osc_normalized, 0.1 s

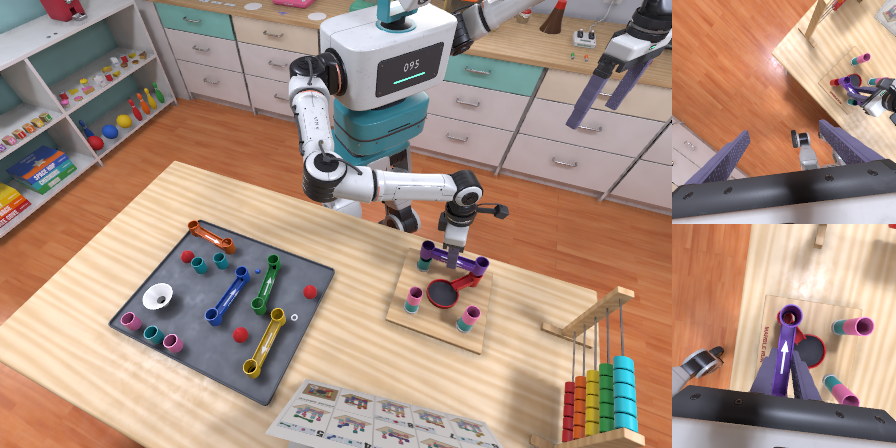R 511 -74 109, 12 9 -99, 61 -79 0, 25. L 496 245 439, 0 0 -100, 0 -100 0, 128. Base. Camera 796 -585 899, -54 30 -78, 50 87 -2

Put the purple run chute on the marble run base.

[0.001, 0.016, -0.032, 0.000, 0.000, 0.000, 0.99, 0.000, 0.000, 0.000, 0.000, 0.000, 0.000, -1.00, 0.000, 0.000, 0.000]
